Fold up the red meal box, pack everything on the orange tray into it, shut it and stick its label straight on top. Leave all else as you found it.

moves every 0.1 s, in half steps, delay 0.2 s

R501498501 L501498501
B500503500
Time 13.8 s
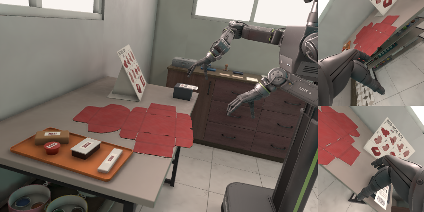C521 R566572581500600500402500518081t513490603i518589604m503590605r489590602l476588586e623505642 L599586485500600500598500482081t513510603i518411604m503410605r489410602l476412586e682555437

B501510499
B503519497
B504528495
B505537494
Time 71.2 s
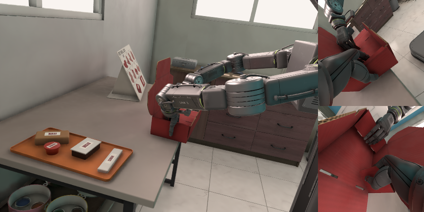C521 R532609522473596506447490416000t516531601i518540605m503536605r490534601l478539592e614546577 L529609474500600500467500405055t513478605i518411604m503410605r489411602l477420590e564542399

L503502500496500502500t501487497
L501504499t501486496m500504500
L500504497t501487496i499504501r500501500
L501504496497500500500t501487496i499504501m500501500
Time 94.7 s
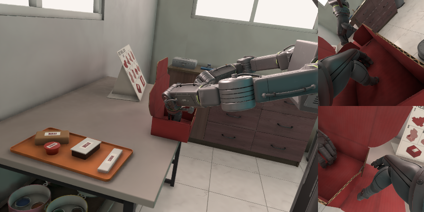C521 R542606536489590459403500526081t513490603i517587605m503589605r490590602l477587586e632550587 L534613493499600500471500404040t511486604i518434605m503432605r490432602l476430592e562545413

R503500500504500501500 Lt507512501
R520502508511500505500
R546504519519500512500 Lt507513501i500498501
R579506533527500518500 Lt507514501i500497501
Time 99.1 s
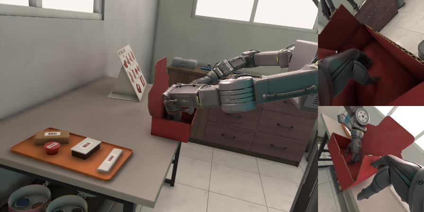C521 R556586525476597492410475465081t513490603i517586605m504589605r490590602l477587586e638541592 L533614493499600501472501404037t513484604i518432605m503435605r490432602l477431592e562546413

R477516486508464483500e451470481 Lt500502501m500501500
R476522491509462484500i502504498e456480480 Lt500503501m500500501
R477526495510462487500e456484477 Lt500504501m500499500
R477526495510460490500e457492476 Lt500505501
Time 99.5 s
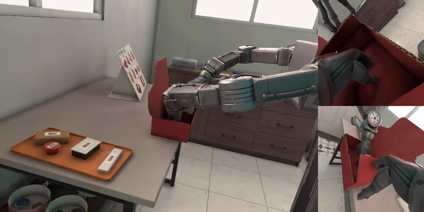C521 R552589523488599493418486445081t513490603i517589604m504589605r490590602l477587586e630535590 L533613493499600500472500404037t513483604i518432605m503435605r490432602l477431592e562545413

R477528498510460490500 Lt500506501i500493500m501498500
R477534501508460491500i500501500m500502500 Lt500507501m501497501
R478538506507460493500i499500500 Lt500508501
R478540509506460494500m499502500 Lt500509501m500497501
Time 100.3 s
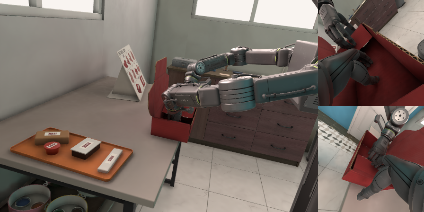C521 R545600524500600499452499412081t513490603i518589604m503591605r490590602l477587586e617538581 L533613493499600500472500404038t513484604i518432605m504435605r490432602l477431592e562545413

R499532513500470500500 Lt500514501
R503520506501480501500m500498501 Lt500515500m499495501
Lt500515500
Rm501497501 Lt500516500i500495501m500495501
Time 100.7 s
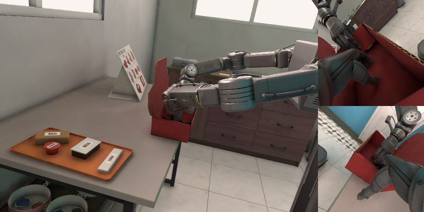C521 R544606528500600499471499404081t513490603i517590604m503592605r490590602l477587586e614544577 L533613493499600500472500404040t513485605i518431605m503433605r490432602l477431592e562545413

R499504499501500499500i501498501 Lt500516500i500496501
Lt500517500m500495501
Rm501497500 Lt500516499
R500502500m501497500 Li500496500
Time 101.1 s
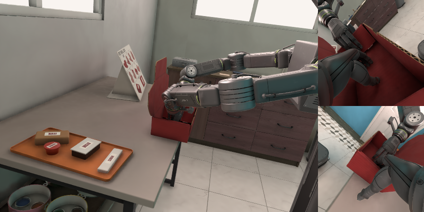C521 R544606528499600499474499404081t513490603i518590604m503591605r490590602l477587586e614544577 L533613493499600501472500404045t513489605i518431606m503431605r490432602l477431592e562545413

Ri500497500 Lt500509499i500497500
Lt500503500m500498501
Ri500497501m500497501 Lt500501500i500498500m500499501
Ri500496502 Lt500499500
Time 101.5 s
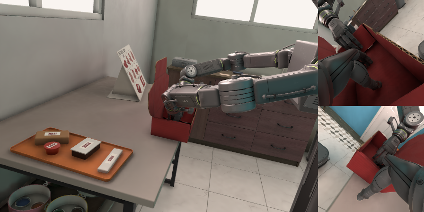C521 R544606528500600499473499404081t513490603i518589604m503590605r490590602l477587586e614544577 L533614493500600501472501404055t513498604i518430606m503430605r490432602l477431592e562546413

Ri500494502 Lt500498500i500499500
Ri500493502 Lt500496500m500500501
Ri500493501 Lt500494500
Ri500494501 Lt500493500i500501500m500501501
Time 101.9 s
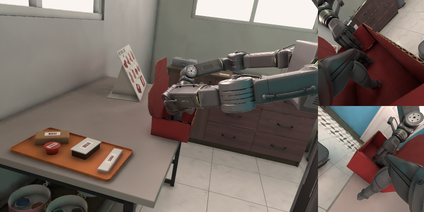C521 R544606528500600499473499404081t513490603i518587605m503589606r490590602l477587586e614544577 L533614493499600501472501404055t513497604i518430605m503430605r490432602l477431592e562546413

Ri500494501m500501499 Lt500491500
Ri500493502 Lt500490500m500502501
Rm500502500 Lt500489500i500503501m500503501
Ri500492502 Lt500487500
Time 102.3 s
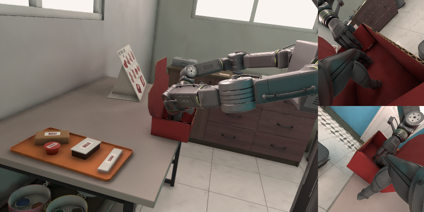C521 R544607528500600500473500404081t513490603i518585605m503588605r490590602l477587586e614544576 L533614493499600501472501404055t513497604i518429605m503430605r490432602l477431592e562546413

Rm500501500 Lt500486500i500504501m500504501
Ri500493501 Lt500486500m500504501
Lt500487500i500505500m500505501
Lt500488500
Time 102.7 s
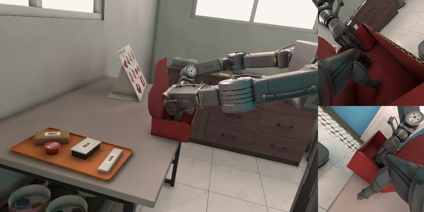C521 R544607528500600500473500404081t513490603i518582606m503590605r490590602l477587586e614544576 L533613493499600501472501404050t512492604i518430606m503430605r490432602l477431592e562546413

Lt500489500
Li500505500m500505501
hold
Ri499495501 Li500505500
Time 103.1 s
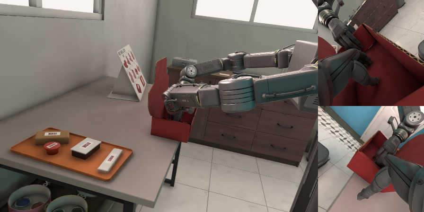C521 R544607528500600500473500404081t513490603i518581606m503590605r490590602l477587586e614544576 L533613493499600501472501404043t512487604i518431606m503431606r490432602l477431592e562546413

Lt501495499m500505500
Lt501497500i500505499
Lt501498500
Lt501498500i500505499m500505500
Ri500495501 Lt501499500
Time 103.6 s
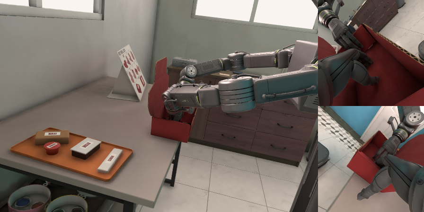C521 R544607528500600500474500404081t513490603i517581606m503590605r490590602l477587586e614544576 L533613493499600501472501404040t512484604i518433605m503432605r490432602l477431592e562546413

Lt501500500
Lt501501501i501500501
Lt501501501i501499501m500506501
Ri500496501 Lt501502502i501498501
Lt501503501
Ri500497500 Li500496500m500506500
Rt499502501i500496501m500499500r500499500l499499501 Lt501505501i500496500
R499504499t499511501i500502500m500494500r500493500l500495503 Li500495500
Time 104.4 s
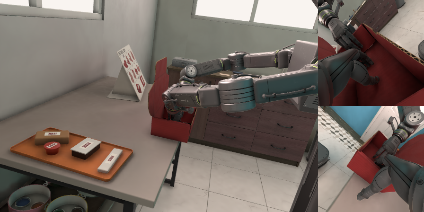C521 R544607528500600500474499404081t513490603i518581606m503590605r490590602l477587586e614544577 L533613493499600501472500404038t512485604i518436605m503432605r490432602l477431592e562546413

R497508497t499516501i500503499m500488500r500488500l500491504 Lt501506501
R497510494i500503499m500488500r500488500l500491504 Li500496501
R496512490t500511500i500503499m500501500r500488500l500491503 Lt502507500
R495510487t500512500m500504500r500502500l500490501 Lt502508500
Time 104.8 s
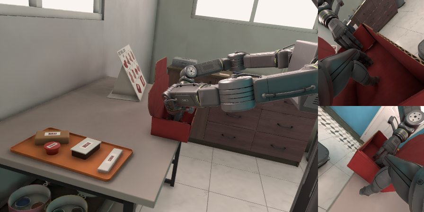C521 R544607528500600499474499404068t512502605i518584606m503582605r490581602l477580590e614544576 L534613493499600500471500404040t512485604i518433605m503432605r490432602l477431592e562545413

R495510487t500514500l500487500 Lt502509501
R495508487t500513500l500489500 Lt502509501m500502500
R497506489t500510500l500503500 Lt502510501i499496500
R496504490t500509500 Lt502511501m501500500
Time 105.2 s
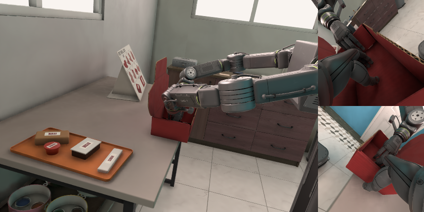C521 R543609526500600500474499404056t512517605i518586605m503585605r490581602l477568591e613545575 L533613493499600501471501404038t512485604i518433606m503436605r490432602l477431592e562546413

R497504492t500503500i500501500m500499500r500499500l500511499 Lt502512501m500499500
R496504493t501504498i500496501m500496500l500508498
Rt501505497i500495501r500498500e491494495 Lt502513500m500498500
R497504494t501507497i500495501m500496500 Lt503513501m500497501
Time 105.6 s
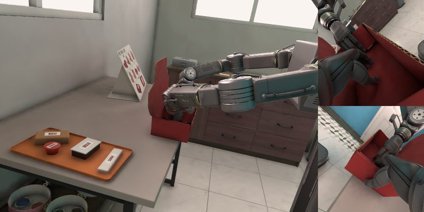C521 R543609524500600500474499404049t512524605i518586605m503584605r490581602l477576591e612546574 L534614493499600501471500404038t512485604i518433605m504436605r490432602l477431592e562546413

Rt501509498r500498500 Lt503514501m500496501
R498504496503500500500t501510498i500497501r500498500 Lt503514501m500496501
R497504497504500498500t501511497r500497500 Lt503515501i500496501m500495501
R499506499t501512497i500496501m500498501 Lm500495501
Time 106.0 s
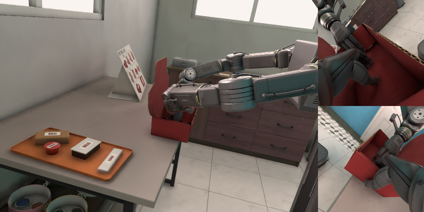C521 R543609524500600500474500404046t513524604i518582606m503581605r490579602l478577591e611545574 L534614493499600500471500404038t512485604i518433605m504436605r490432602l477431592e562545413

R499506499t501513496m500497500 Lt503516500i500495501m500495501
R500506500503500500500i500496500m500497500r500500501
R499506501504500498500t501513496r500501500 Lt504517499i499494500m499496500
R500506503504500498500t502513496i500496500m500497500r500499500
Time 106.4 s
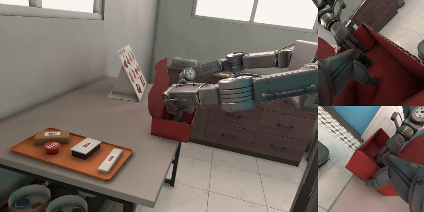C521 R543610525500600501473501404041t512526603i518580607m503579605r490577602l478577591e611545574 L534613493499600500471500404040t512486604i518434605m504433605r490432602l477431592e562545413

R499506504504500498500t502513496i500495501m500496500r500498500l499502500
R500506506506500497500t502513496i500494501m500496500r500497500l499501500 Lt502508500m500497501
R500506506506500497500t502513496i500493500m500495500r500497500l500499500 Lt501504500
R500506506507500498500t501512496i499493500r500497500l500499500 Lt500501500m500498501
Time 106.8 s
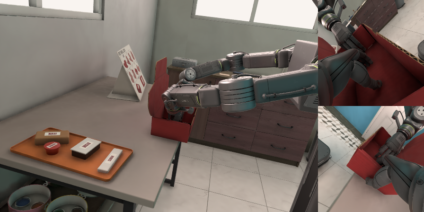C521 R543610526501600504473504404034t513531602i518577607m503577605r490576602l477578591e611544574 L534614493499600501471501404052t515497604i517432605m503431605r490432602l477431592e562546413

R500506506507500498500t501512496i499493500m500496500r500499500 Lt500498500i500495501
R502506504t501512496i500492500m500495500r500498500 Lt499496501
Rt501512495i500490499m500494499l500499501 Lt499495501m500499502
Rt502513494i500489499m500493499r500496500 Lt498494501m500501502
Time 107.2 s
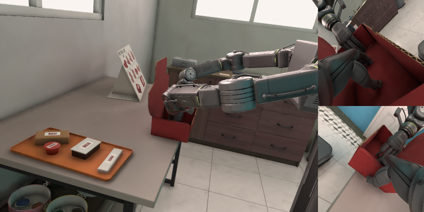C521 R544611527502600508474508404027t513536601i517575607m503575605r490574602l477577591e611544574 L534614493499600501471501404054t515497604i517431605m503430605r490432602l477431592e562546413

Rt502514494i500488499m500492499r500495500l500497501 Lt498493500i501497500
Rt502515493i500487499m500492499l500497501 Lt497492500i501498500
Rt502517493r500495500 Lt497490500m500502501
Rt502518492i500486499m501491499l500498500 Lt497489500m500503501
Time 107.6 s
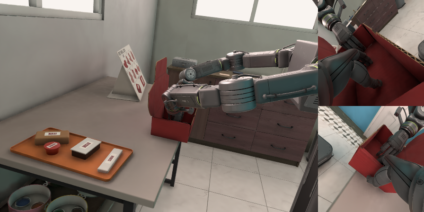C521 R544611527502600508474508404025t513536601i518573606m503573605r490573602l477575592e611543574 L533614493499600501472501404053t515496604i517431605m503430605r490432602l477431592e562546413

Rt503519491i500485499l500499500 Lt496488500
Rt503520490i499484499m500490499r500495500l500499500 Lt496486500i501499501m500504501
Rt503521489i499484498r500495499l500499500 Lt495485499
Rt503522489i500484498m500491499r500495499 Lt495484499m500504501
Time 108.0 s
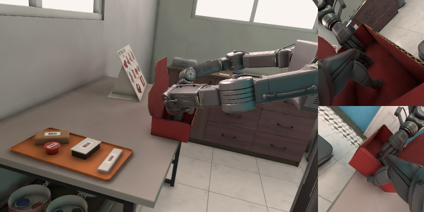C521 R544611527502600508473508404021t513538601i518571606m504571605r490571602l477573592e611543574 L533614493499600501472501404053t515496604i518431605m503430605r490432602l477431592e562546413

R499504501504500498500t503522488i500484497m501491498r500495499 L500520494499500499500t496490499i501494500m500500501r500495500l501498500
R499504501508500497500t503523488i500484497m501490498r500495500l500499500 L498504490497496500500m500499501
R500504500511500497500t503523488i499484496m500491498r500495500 L495476485497494500500t499496500i501493500m500498501l501498500
Rt503522488i499484496m500492498r500495500 L491442480497492500500t500499500i500494499r500499500l500498500
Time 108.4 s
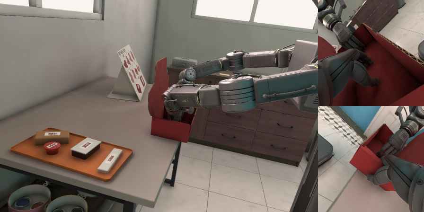C521 R544611528502600509473510404011t513542600i518565605m504565604r489566601l477572592e611543574 L533613493500600501472501404044t511487604i518431606m504430606r490430602l477429592e562546413

R501502499t503521488i500484495m500491498r500495500l500499500 L490410479500492500500t502506501i499500500m500499500e492444468
Rt503522487i500482495 L492400479500494500500t502508501i499503500m500499499
Rt503524485i500481494m500490497r500495499 L494406478t502507500l500499500
Rt503526484i499480494m500489497r501494499l500499500 L495414473
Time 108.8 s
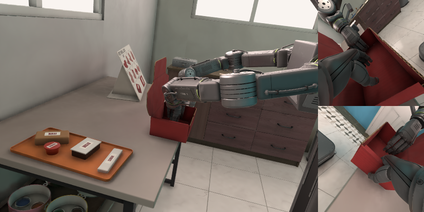C521 R543611529503599513474514404005t513545600i518562605m504563604r489563602l477570592e610542574 L532604490499600500476500403048t511488604i518425605m504429606r490428602l477427592e562540408

Rt504527483m500488497 L494434451499502499500
Rt504528482i500479493 L497462419499504499500e514480442
Rt504529481i500478493m500487496l500499500 L498498412500506500500e518496440
L497528431
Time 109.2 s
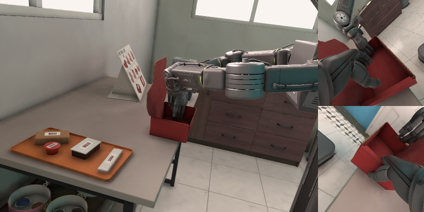C521 R543611529503599513474513404004t513546602i517562605m503562604r490562602l477569592e610542574 L530590483499600500477500403052t512493604i518428606m504428605r490428602l477426592e562532401

L496560463
Rt504531479r500494498 L498588490
L501596501
L503582503
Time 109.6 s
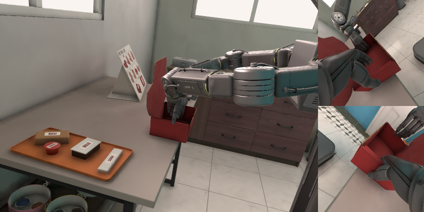C521 R543611528503599513474514404004t513546602i517562605m503562605r490562602l477568592e610542574 L530595473499600500475500403053t512493604i518428606m504428605r490428602l477426592e564533393

L503554500
L501528499
hold
hold
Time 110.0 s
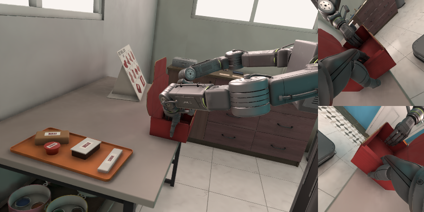C521 R543611528503599513474514404004t513546603i517562605m503562604r489562602l477568592e610542574 L530609473500600500474500403053t512493604i518428606m504428605r490428602l477426592e565541396

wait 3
L503498500
L506496500
hold
L503498500
hold
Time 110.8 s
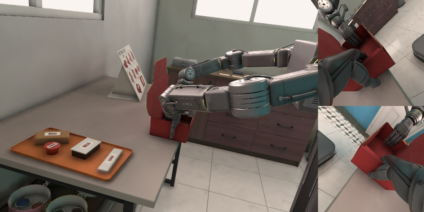C521 R543611528503599513474514404004t513546603i517562605m503562604r489562602l477568592e610542574 L530609473499600500474500403053t512493604i518428606m504428605r490428602l477426592e565542396

hold
R503508500500500500500t503525485i500482495m501489497 L503510500t500494500i500504500m500505500r500505500l500505500
R503514500497500500500t501518491i500487497m501492498r501496499 L503518500e496508513
R503520500t501514492i500489497m500493498 L501520499t500494500i500504500m500505500r500505500l500504500e496508513
R504524501t501513494i500492498m500495499r500497499 L500514500t500496500i500505500m500505500r500505500l500504500
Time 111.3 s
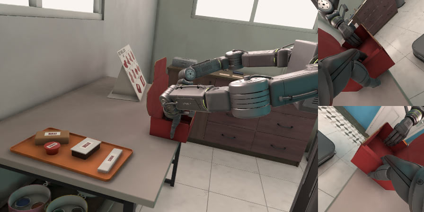C521 R543611528503599513474513404004t512545603i518561605m503562604r489562601l477568592e610542574 L530610473499600500474500403048t512490604i517430606m504431606r490430602l477429592e565542396

R504526501t501512495i500494499m500497500r500498500l500501500 L500510500t500496500i500505500m500505500r500505500l500504500
R503528503t501511495i500496499m500498500r500499500 L501508501t500496500i500505500m500506500r500505500l500504500
R504530504t503516493i500497500r500500501 Li500506500m500506500r500505500l500504500
R504530504t503515493l500501500 Lt500496500i500506500m500506500r500505500l500504500
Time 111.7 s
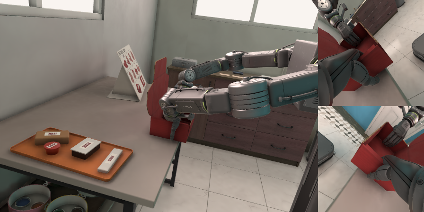C521 R543613528502599511474512404005t512542604i518560604m503560604r490560601l477569592e610543573 L530612472499600500475500403036t512485604i517436606m504437606r490436602l477434592e565543397

R504530504t503514493i500498500m500499500 L499502501i500506500m500506500r500506500l500504500
Rt502514494r500499500 Lt500496500i500506500m500506500r500506500l500504500
Rt502514494i499499501l500501500 Lt500496500i500506500m500506500r500506500l500505500
R506530506t502514494r500499500 Lt500496500i500506500m500506500r500506500l500505500
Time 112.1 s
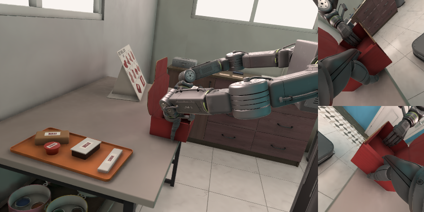C521 R543613528502599511474512404006t512542604i518559604m503560604r490560602l477570592e610544573 L530613472499600500475500403025t513481604i517443606m504444606r490443602l477439592e565543397

Rr500499500 Lt500496500i500506499m500506499r500506500l500505500
Rt502514494l501501500 Lt500496500i500507499m500506499r500506500l500505500
Rr500499500 Lt500496500i500506500m500505500r500506500l500505500
Lt500495500m500504500r500506500l500505500
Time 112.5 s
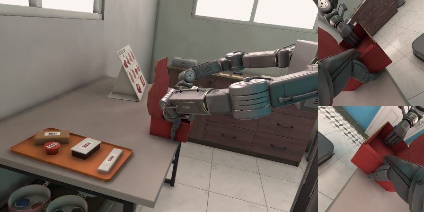C521 R543613528502599511474511404006t512541604i518559604m503560604r490560602l476570592e610544573 L530613472499600500475500403013t513476604i517451605m504452605r490451603l477445592e565543397

Lt500501500i500505500m500499500l500506500
Lt500494498i500502499m500501499r500502499l500509500
L497502503t501488496i500504497m500502498r500503499
Lt502483494i499506496m500504498r500503498
